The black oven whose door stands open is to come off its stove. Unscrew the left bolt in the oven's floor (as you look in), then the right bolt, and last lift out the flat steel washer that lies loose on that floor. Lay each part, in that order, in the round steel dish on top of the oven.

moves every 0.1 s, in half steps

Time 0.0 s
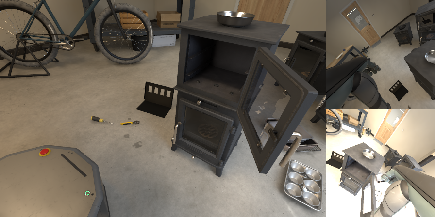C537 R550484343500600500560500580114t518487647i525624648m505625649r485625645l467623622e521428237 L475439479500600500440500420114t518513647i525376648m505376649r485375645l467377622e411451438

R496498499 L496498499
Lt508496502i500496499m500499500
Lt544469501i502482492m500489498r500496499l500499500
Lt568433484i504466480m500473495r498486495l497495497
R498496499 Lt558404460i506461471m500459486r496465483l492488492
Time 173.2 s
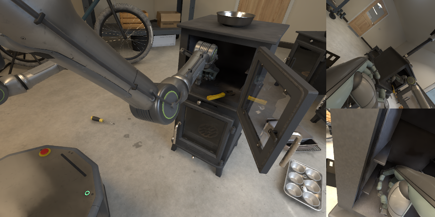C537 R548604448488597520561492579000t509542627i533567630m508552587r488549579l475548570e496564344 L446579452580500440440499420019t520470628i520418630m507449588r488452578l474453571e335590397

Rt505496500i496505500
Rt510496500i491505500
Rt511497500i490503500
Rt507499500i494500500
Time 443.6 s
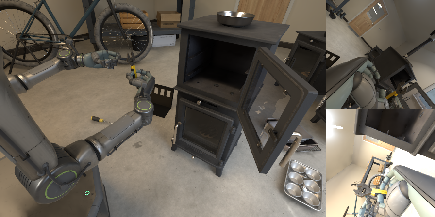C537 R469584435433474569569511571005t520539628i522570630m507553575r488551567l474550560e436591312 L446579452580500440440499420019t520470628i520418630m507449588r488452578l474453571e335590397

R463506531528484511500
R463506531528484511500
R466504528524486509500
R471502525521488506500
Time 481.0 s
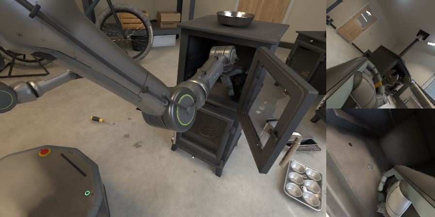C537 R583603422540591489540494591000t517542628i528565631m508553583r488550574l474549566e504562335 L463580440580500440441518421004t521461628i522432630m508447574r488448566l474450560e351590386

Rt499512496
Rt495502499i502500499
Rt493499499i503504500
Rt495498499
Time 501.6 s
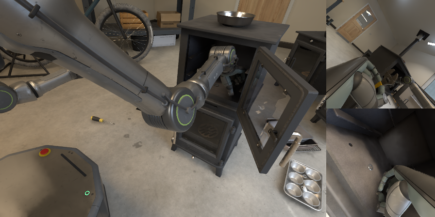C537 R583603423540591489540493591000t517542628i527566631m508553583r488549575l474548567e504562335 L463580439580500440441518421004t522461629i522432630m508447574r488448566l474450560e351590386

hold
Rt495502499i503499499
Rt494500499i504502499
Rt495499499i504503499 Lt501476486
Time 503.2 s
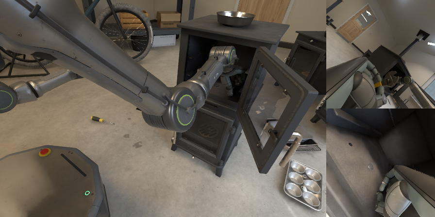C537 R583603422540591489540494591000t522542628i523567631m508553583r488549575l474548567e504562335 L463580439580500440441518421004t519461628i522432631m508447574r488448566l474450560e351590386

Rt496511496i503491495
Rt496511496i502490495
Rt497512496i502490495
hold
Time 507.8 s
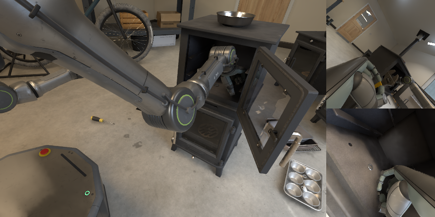C537 R583603422540591489540493591000t513543629i531564630m508553583r488549575l474548567e504562335 L463580440580500440441518421004t521461628i522432630m508447574r488448566l474450560e351590386

Rt499497499i501505500
Rt505495500i495507501
Rt511496500i491507501
Rt511497500i490504501
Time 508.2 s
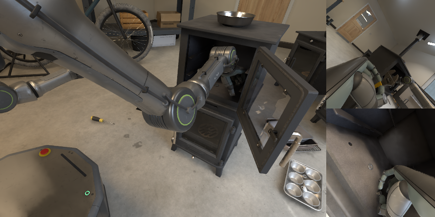C537 R583603422539591489540494591005t516539628i527571631m508553583r488549575l474548567e505562335 L463580440580500440441518421004t521461629i522432630m508447574r488448566l474450560e351590386

Rt507501500i494499500
Rt503506498i499493498
Rt501511497i502489497
Rt499510497i502489496
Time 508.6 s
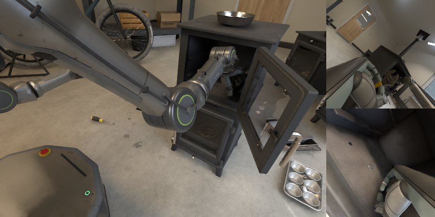C537 R583603422540591489540494591001t523541627i522568630m508553583r488549575l474548567e504562335 L463580440580500440441518421004t521461629i522432630m508447574r488448566l474450560e351590386

Rt498509497
hold
Rt497509496i502491495
Rt497510496i503491495
Rt496510496
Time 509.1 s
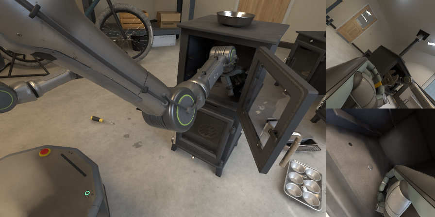C537 R583603422540591489540494591000t520542628i524567631m508553583r488549575l474548567e504562335 L463580439580500440441518421004t521461629i522432630m508447574r488448566l474450560e351590386

Rt497511496i503490495
Ri502490496
Rt499512496i501490496
Rt495503500i502498500
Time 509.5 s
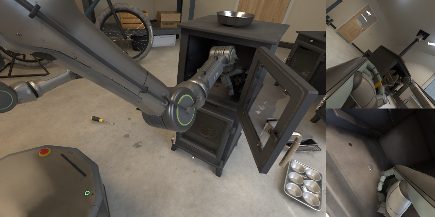C537 R583603422540591489540493591000t516543629i530564631m508553583r488549575l474548567e504562335 L463580439580500440441518421004t521461629i522432630m508447574r488448566l474450560e351590386

Rt494501499i502501499
Rt494499499i503503500
Rt497498499i502504500
Rt503496500i498506501
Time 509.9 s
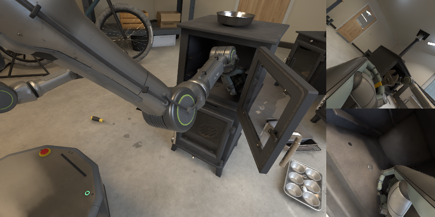C537 R583603422539591489540494591000t510542628i532566630m508553583r488549575l474548567e505562335 L463580440580500440441518421004t521461629i522432630m508447574r488448566l474450560e351590386

Rt509496500i493507501
Rt512496500i490505501
Rt509499499i492501500
Rt505504499i497496499
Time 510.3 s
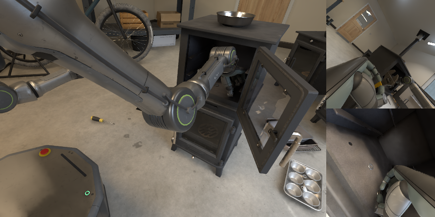C537 R583603422539591489540494591006t522538628i521571630m508553583r488549575l474548567e504562335 L463580440580500440441518421004t521461628i522432630m508447574r488448566l474450560e351590386

Rt502509498i501491498
Rt501511497i502489497
Rt498509497i501491497
hold
Rt497509496i502491496
Rt497510496
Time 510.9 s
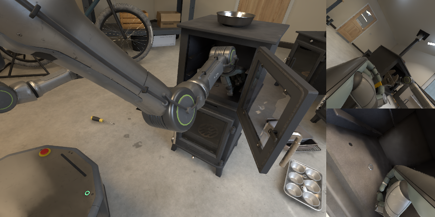C537 R583603422540591489540494591001t522542628i522567631m508553583r488549575l474548567e504562335 L463580439580500440441518421004t521461629i522432630m508447574r488448566l474450560e351590386

Rt496510496i503491495
Rt496511496i503490495
Rt497511496i503490495
Rt499511496
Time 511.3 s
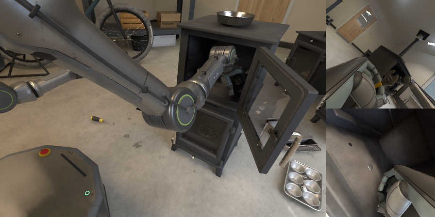C537 R583603422540591489540494591000t517543628i527566631m508553583r488549575l474548567e504562335 L463580439580500440441518421004t521461629i522432630m508447574r488448566l474450560e351590386

Ri500490496
Rt495502499i503499499
Rt493500499i504502499
Rt494499499i503504500
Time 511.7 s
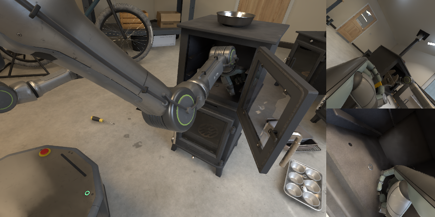C537 R583603422540591489540493591000t512543628i531564630m508553583r488549575l474548567e504562335 L463580440580500440441518421004t521461629i522432630m508447574r488448566l474450560e351590386

Rt500497500i500505501
Rt507495500i495507501
Rt511496500i490506501
Rt511497500i491503501
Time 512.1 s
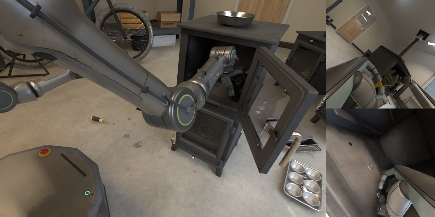C537 R583603422539591489540494591005t517539628i526571630m508553583r488549575l474548567e505562335 L463580440580500440441518421004t521461629i522432630m508447574r488448566l474450560e351590386

Rt506502499i495498500
Rt503507498i500492498
Rt501511497i502489497
Rt498509497i501490496
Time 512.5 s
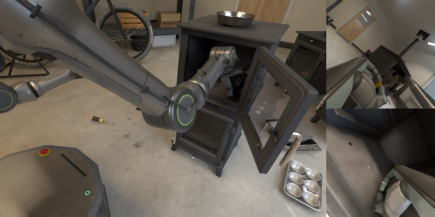C537 R583603422540591489540494591001t523541627i522567630m508553583r488549575l474548567e504562335 L463580439580500440441518421004t521461629i522432630m508447574r488448566l474450560e351590386

Rt498509497
Ri502491496
Rt498509496
Rt496510496i503491495
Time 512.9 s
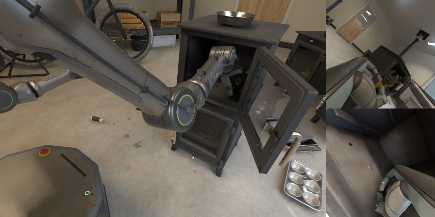C537 R583603422539591489540494591000t522542628i523567631m508553583r488549575l474548567e504562335 L463580439580500440441518421004t521461629i522432630m508447574r488448566l474450560e351590386

Rt496511496i503491495
Rt496511496i502490495
Rt498511496i501490496
Rt499512496
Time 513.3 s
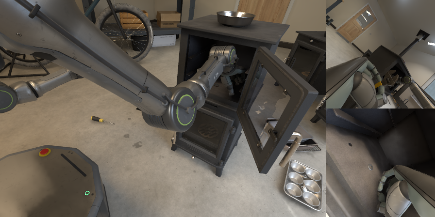C537 R583603423540591489540493591000t517542629i528565631m508553583r488549575l474548567e504562335 L463580439580500440441518421004t521461629i522432630m508447574r488448566l474450560e351590386

Rt496503499i503498499
Rt494501499i504501499
Rt493499499i504503499
Rt498498499i502504500
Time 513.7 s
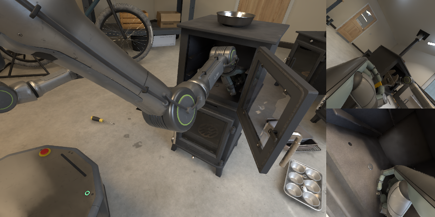C537 R583603422539591489540494591000t510543628i532565629m508553583r488549575l474548567e505562335 L463580440580500440441518421004t521461629i522432630m508447574r488448566l474450560e351590386

Rt504495500i496506501
Rt510495500i491506502
Rt512496500i490504501
Rt509500500i494500500
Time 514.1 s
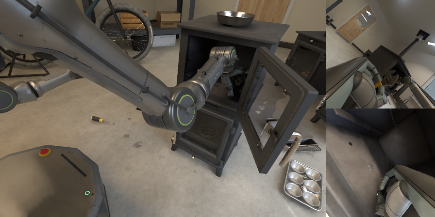C537 R583603422539591489540494591007t521537628i522571631m508553583r488549575l474548567e504562335 L463580440580500440441518421004t521461629i522432630m508447574r488448566l474450560e351590386

Rt504505499i498495499
Rt501510497i501490497
Rt500511497i502489497
Rt498509497i502491497
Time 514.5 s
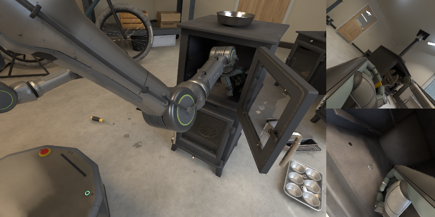C537 R583603422540591489540494591001t523541628i522567631m508553583r488549575l474548567e504562335 L463580439580500440441518421004t521461629i522432630m508447574r488448566l474450560e351590386

hold
Rt497509496i502491495
Rt496510496i502491495
Ri503491495
Rt496511496i502490495
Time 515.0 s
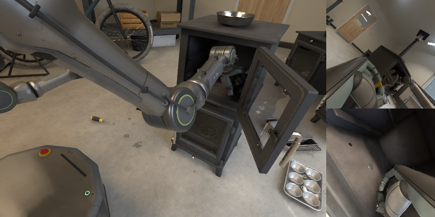C537 R583603422540591489540494591000t519542628i525567631m508553583r488549575l474548567e504562335 L463580439580500440441518421004t521461629i522432630m508447574r488448566l474450560e351590386

Ri502490495
Rt498512496
hold
Rt499508497i498495497
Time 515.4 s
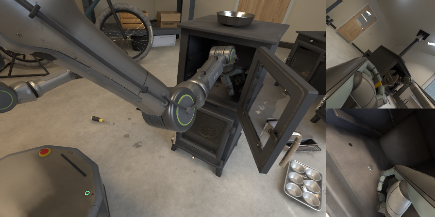C537 R582603422539591489540494591000t515543629i530563630m508553583r488549575l474548567e504562335 L463580439580500440441518421004t521461629i522432630m508447574r488448566l474450560e351590386

Rt497502499i501501500
Rt495499499i504505501
Rt496498499i503505501
Rt501496499i500507501
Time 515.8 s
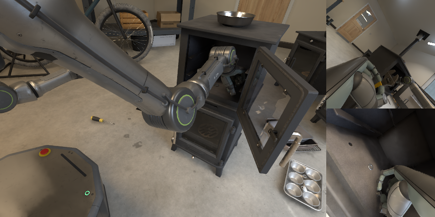C537 R583603422540591489540494591000t510543628i532565629m508553583r488549575l474548567e505562335 L463580440580500440441517421004t521461629i522432630m508447574r488448566l474450560e351590386

Rt506495500i494506501
Rt509496500i492505501
Rt499500500i500499500
Rt501500501i500501500m500500503r500500501l500500501
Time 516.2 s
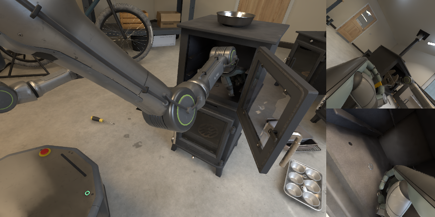C537 R583603422539591489540494591005t517538628i526571630m508553583r488549575l474548567e505562335 L463580440580500440441518421004t521461629i522432630m508447574r488448566l474450560e351590386

Rt503500500i496503499m499499505r500499503l501498503
Rt506499500r500499503l501498504
Rr500500502
R498494499i498500500m500500501r500500501l500500501
